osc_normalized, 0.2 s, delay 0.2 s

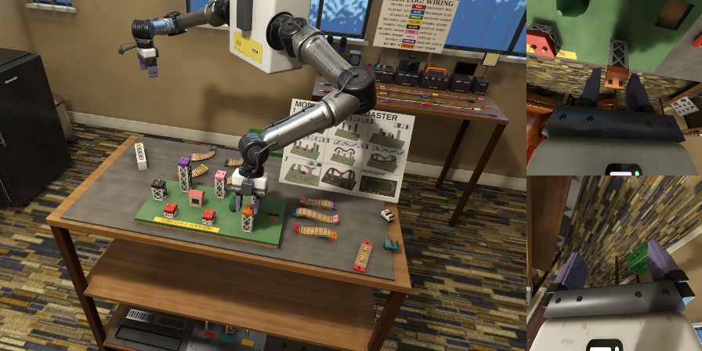R 385 -340 208, 0 0 -100, 0 -100 0, 94. L 429 569 115, 15 15 -98, -71 70 0, 40. Base. Camera 858 1213 782, -48 -65 -58, -83 56 6

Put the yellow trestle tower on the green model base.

[0.000, 0.000, 0.000, 0.000, 0.000, 0.000, -1.00, 0.050, -0.217, 0.116, 0.039, -0.013, 0.057, 0.06, 0.000, 0.000, 0.000]
